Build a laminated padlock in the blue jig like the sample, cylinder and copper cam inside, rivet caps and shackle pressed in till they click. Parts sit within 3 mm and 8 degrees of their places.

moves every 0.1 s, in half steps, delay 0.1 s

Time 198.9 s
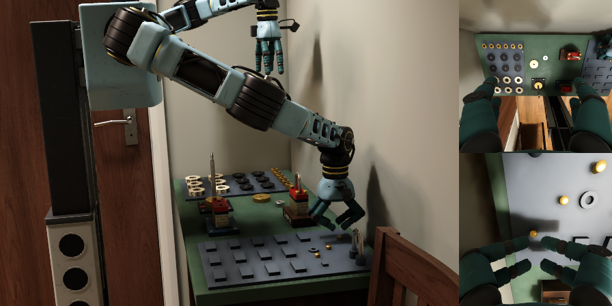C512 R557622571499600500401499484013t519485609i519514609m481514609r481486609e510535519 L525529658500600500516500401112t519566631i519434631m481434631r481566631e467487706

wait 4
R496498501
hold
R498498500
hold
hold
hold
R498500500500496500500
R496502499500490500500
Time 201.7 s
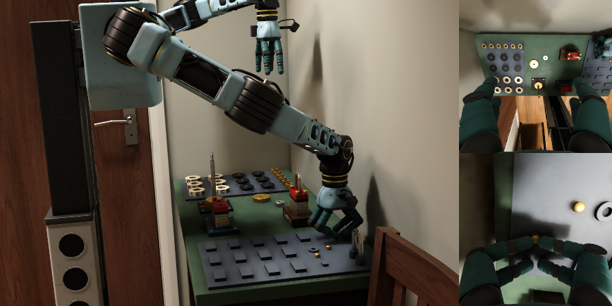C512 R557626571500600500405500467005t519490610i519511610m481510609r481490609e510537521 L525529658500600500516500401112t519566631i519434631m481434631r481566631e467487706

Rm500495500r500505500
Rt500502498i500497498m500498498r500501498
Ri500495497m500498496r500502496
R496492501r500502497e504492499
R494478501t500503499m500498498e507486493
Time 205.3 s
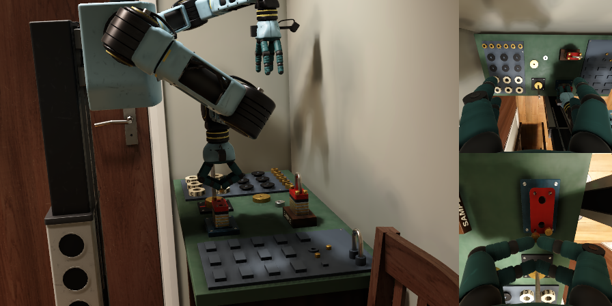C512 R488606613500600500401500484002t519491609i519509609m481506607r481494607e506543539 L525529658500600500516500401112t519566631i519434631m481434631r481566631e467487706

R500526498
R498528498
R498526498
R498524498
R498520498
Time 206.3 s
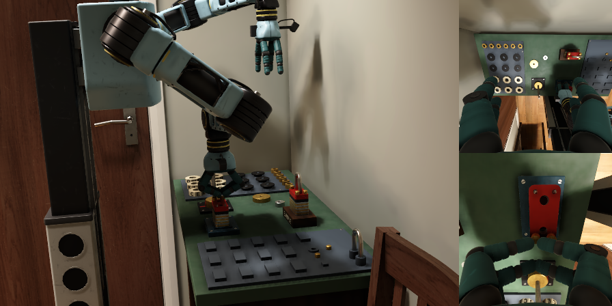C512 R488612613500600499401500483003t519491607i519510606m481506607r481494607e505544540 L525529658500600500516500401112t519566631i519434631m481434631r481566631e467487706

R498496498
R498492498
R498492498
hold
hold
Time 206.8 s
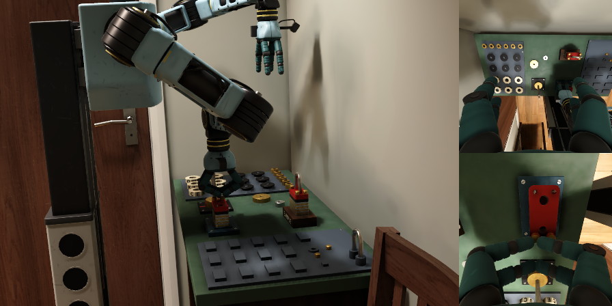C512 R488611613500600500401500484002t519491609i519509609m481506607r481494607e505544540 L525530658500600500516500401112t519566631i519434631m481434631r481566631e467487706

hold
R500498498t500504497i500494495m500496497r500504497
Rt500501499i500498498m500499499r500501499
Rt500499500i500501500m500501500r500499500
R500494498t500496500i500504500m500503500r500497500
R503484494t500494500i500506500m500505500r500495500
R510476487i500505500m500506500r500494500
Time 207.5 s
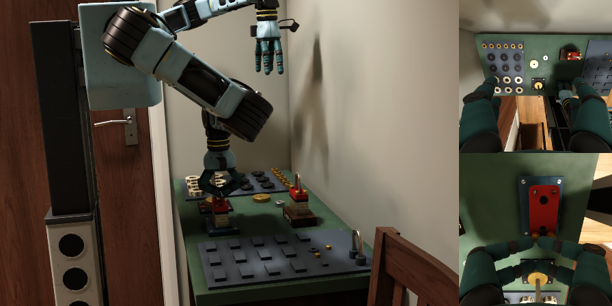C512 R488610613500600500401500484006t519489609i519511609m481508608r481492608e506544539 L525529658500600500516500401112t519566631i519434631m481434631r481566631e467487706

R537480463m500506501r500494501
R564490437i500501500
R590504415
R600514406
R606522401
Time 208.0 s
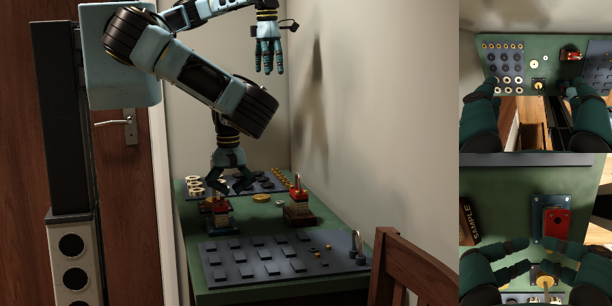C512 R499608603500600501401500484014t519485609i519515609m481514608r481486608e509540526 L525529658500600500516500401112t519566631i519434631m481434631r481566631e467487706

R606524401
R608524401
R608524399
R608524399
R608524399
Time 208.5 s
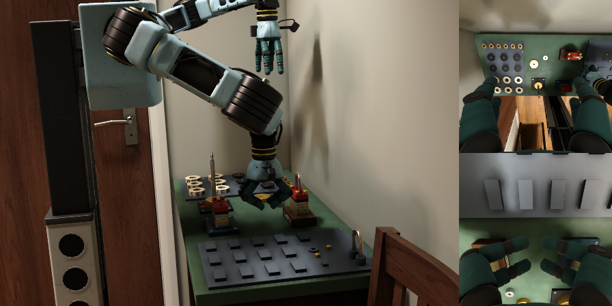C512 R521613583499600500401500484014t519485609i519515609m481514609r481486609e508534510 L525529658500600500516500401112t519566631i519434631m481434631r481566631e467487706

R606524401500502498500
R604524403
R595524411
R584526420
R561524441
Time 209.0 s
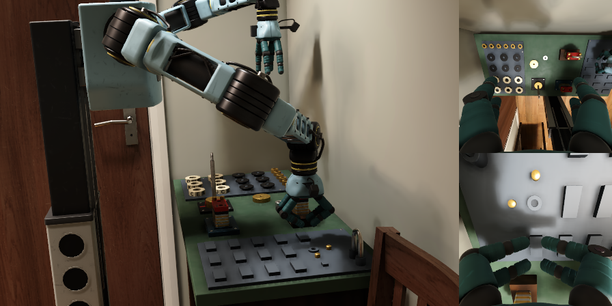C512 R542618563499600501401500484014t519485609i519515609m481514609r481486609e506532503 L525529658500600500516500401112t519566631i519434631m481434631r481566631e467487706

R539522462
R518514482
hold
hold
R498500498
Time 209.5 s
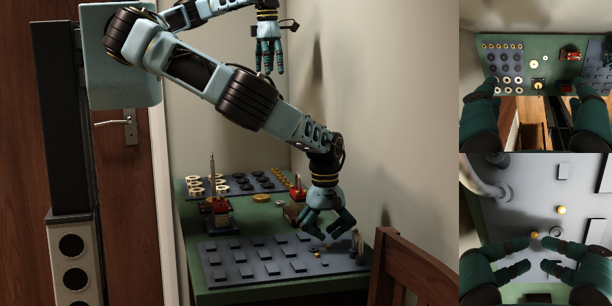C512 R549622557500600500401500484014t519485609i519515609m481514609r481486609e506532503 L525529658500600500516500401112t519566631i519434631m481434631r481566631e467487706

hold
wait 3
R498498502
hold
hold
R498500500
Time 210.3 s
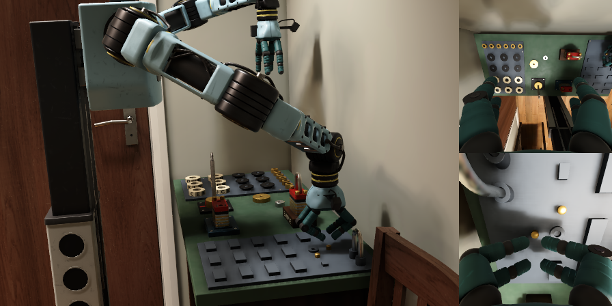C512 R549622557500600500401500485014t519485609i519515609m481514609r481486609e506532503 L525529658500600500516500401112t519566631i519434631m481434631r481566631e467487706

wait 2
R498508502
R499518504
R499524504
R498524502
R498516500
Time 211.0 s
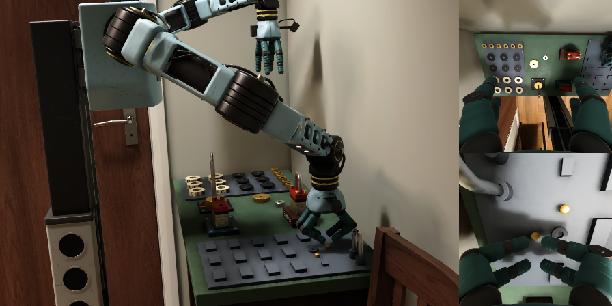C512 R549625558500600500401500484014t519485609i519515609m481514609r481486609e506534505 L525529658500600500516500401112t519566631i519434631m481434631r481566631e467487706

R498508498
hold
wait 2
R498498498
R499498496
hold
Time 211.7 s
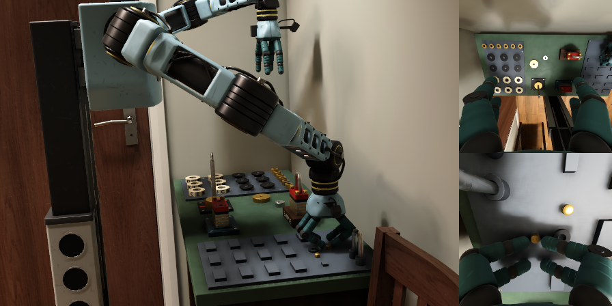C512 R549627558500600500401500485014t519485609i519515609m481514609r481486609e506535505 L525529658500600500516500401112t519566631i519434631m481434631r481566631e467487706

hold
hold
hold
Rt500505500i500495500m500496501r500504501
hold
Rt500505500i500495500m500495500r500505500
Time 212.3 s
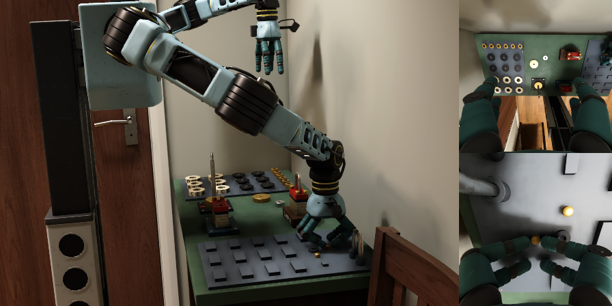C512 R549627557500600500401500485008t519488609i519512609m481512609r481488609e506535505 L525529658500600500516500401112t519566631i519434631m481434631r481566631e467487706

Rt500505500i500495500m500495500r500505500
Rt500499500i500499500m500495500r500505500
Rt500499500m500495500r500505500
Rt500501499i500498499m500499499r500501499
Rt500504498i500496497m500498497r500502497
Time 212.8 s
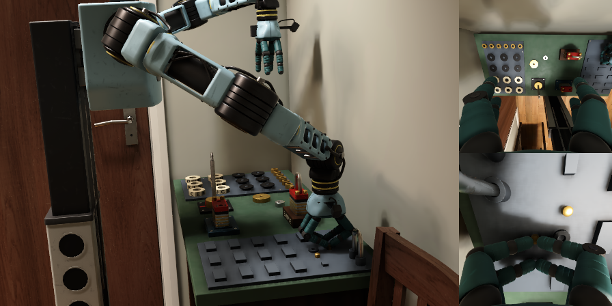C512 R549626557500600500401500485003t519490609i519509609m481507610r481493610e506535505 L525529658500600500516500401112t519566631i519434631m481434631r481566631e467487706

R494496503
R487490506
R468480518i500496497m500497498r500503498
R442472534t500504498i500495497m500497498r500503498
R416466550i500494497m500496498r500504498e501490490
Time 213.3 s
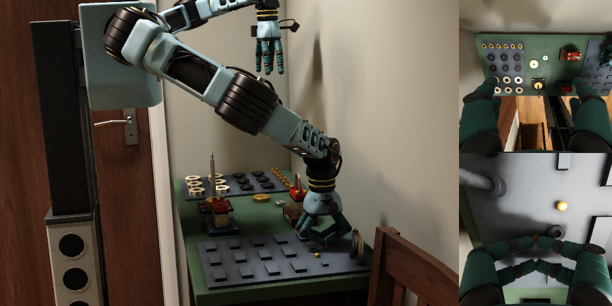C512 R545624560500600500401500484002t519491609i519509609m481506608r481494608e505534504 L525529658500600500516500401112t519566631i519434631m481434631r481566631e467487706

R397462562
R390460567t500505497i500492496m500495497r500505497
R386460570
R384460570
R382462570i500492494
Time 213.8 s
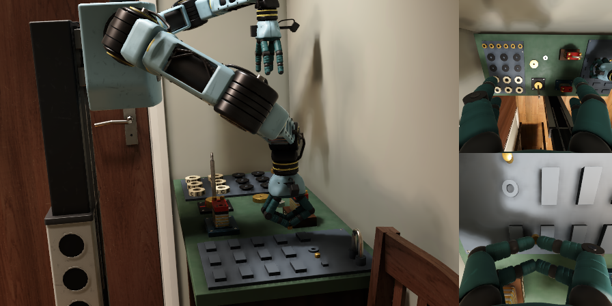C512 R526617572501600500401501485002t519491609i519509610m481506608r481494608e506533503 L525529658500600500516500401112t519566631i519434631m481434631r481566631e467487706

R382462570
R384462570
R384460570
R384460570
R390464567
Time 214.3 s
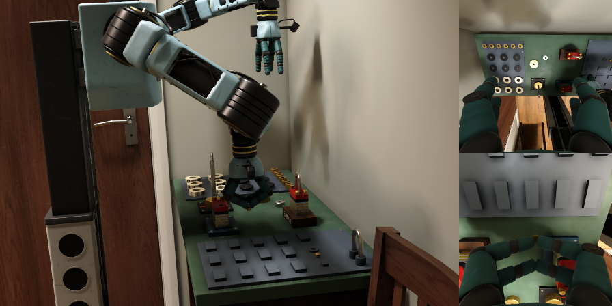C512 R500608588501600500401501485002t519491609i519509610m481506608r481494608e507538514 L525529658500600500516500401112t519566631i519434631m481434631r481566631e467487706

R401472560
R421482547
R445494529
R468500516
R485504508
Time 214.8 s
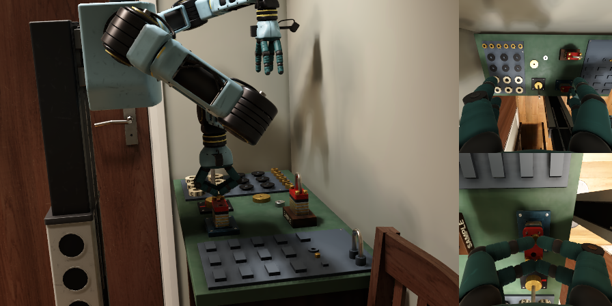C512 R486605598501600500401501485002t519491609i519509610m481506608r481494608e506543525 L525529658500600500516500401112t519566631i519434631m481434631r481566631e467487706

R492502503
hold
hold
R498500498
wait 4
R499500496i500491492
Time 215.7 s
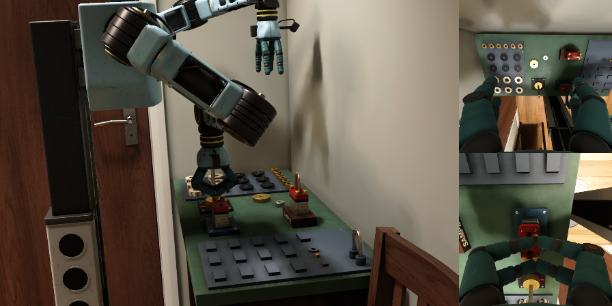C512 R485605599500600500401500484002t519491609i519509610m481506608r481494608e506543526 L525529658500600500516500401112t519566631i519434631m481434631r481566631e467487706

hold
hold
hold
R497510496
R499520494
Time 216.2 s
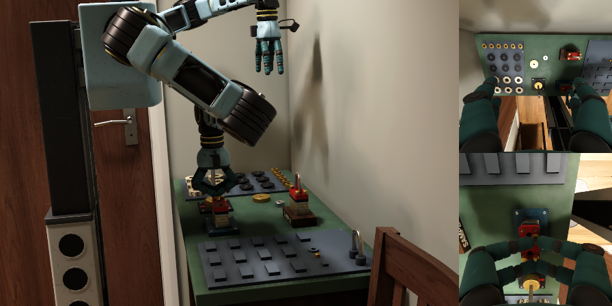C512 R485606598500600500401500484002t519491609i519509610m481506608r481494608e506543525 L525529658500600500516500401112t519566631i519434631m481434631r481566631e467487706

R499528494
R499530494
R497526496
R498524498
R498522498
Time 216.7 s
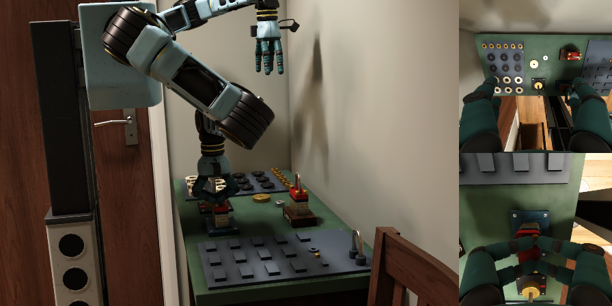C512 R485611598500600500401500485002t519491609i519509609m481506608r481494608e505545525 L525529658500600500516500401112t519566631i519434631m481434631r481566631e467487706

R498526498i500492495
hold
Rt500504500i500495499m500498499r500502499
R497510496
R497502496
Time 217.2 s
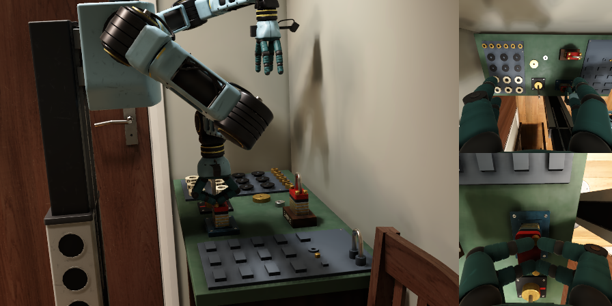C512 R485612598501600499401501484002t519491607i519510607m481506608r481494608e505545526 L525530658500600500516500401112t519566631i519434631m481434631r481566631e467487706

R497496496502500502500
R497492496
hold
hold
hold
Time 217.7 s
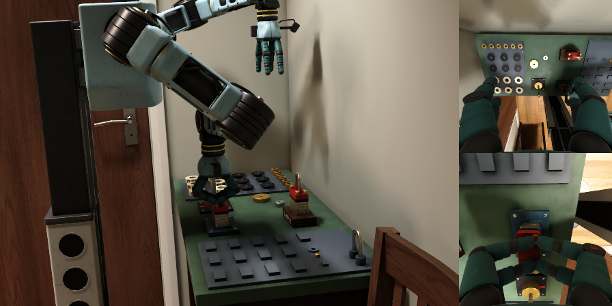C512 R485611598500600500401500484002t519491610i519509609m481506608r481494608e505545525 L525529658500600500516500401112t519566631i519434631m481434631r481566631e467487706

Rt500504497i500494496m500497498r500503498
hold
Rt500505496i500493495m500496497r500504497
Rt500503498i500496497m500498498r500502498
R498500498t500500501i500501500m500501500r500499500
Rt500498500i500502500m500502500r500498500
Rt500495500i500505500m500504500r500496500
R499492496t500493499i500505500m500507500r500493500
R503480494500502500500
R518474481500510500500t500498500m500505501
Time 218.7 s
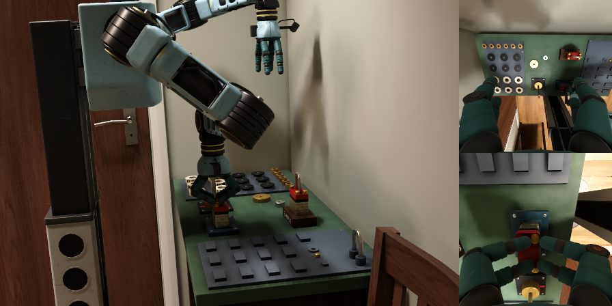C512 R485609598500600500401500485013t519485609i519514609m481512608r481488608e505544524 L525529658500600500516500401112t519566631i519434631m481434631r481566631e467487706

R540480464500522500500r500498501
R559492446500534500500t500501500
R572506434500542500500
R579514427500546500500
R583518424500548500500
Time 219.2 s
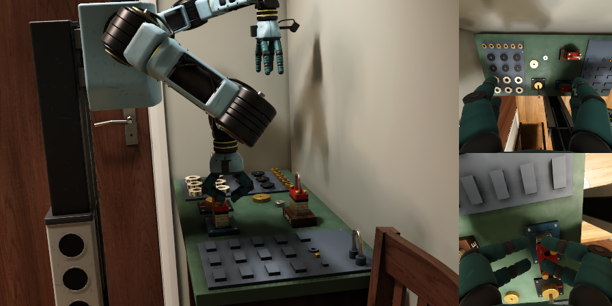C512 R496608588500600500400499507013t519485609i519515609m481514609r481486609e505541512 L525529658500600500516500401112t519566631i519434631m481434631r481566631e467487706

R583518424500550498500
R583518424500550498500
R583520424500548498500
R585518424500548500500
R585518426500548500500
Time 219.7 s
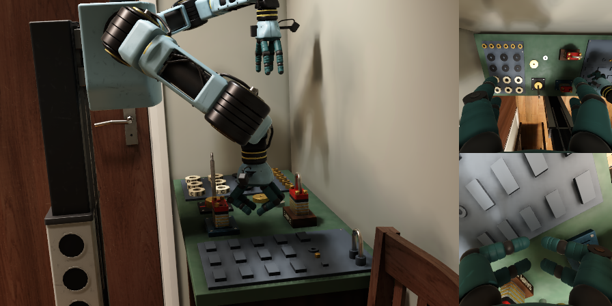C512 R514612572500600500409500541013t519485609i519515609m481514609r481486609e501537499 L525529658500600500516500401112t519566631i519434631m481434631r481566631e467487706

R583518426500548500500
R583518426500548498500
R583518426500548498500
R583518424500548498500
R583518426500548498500
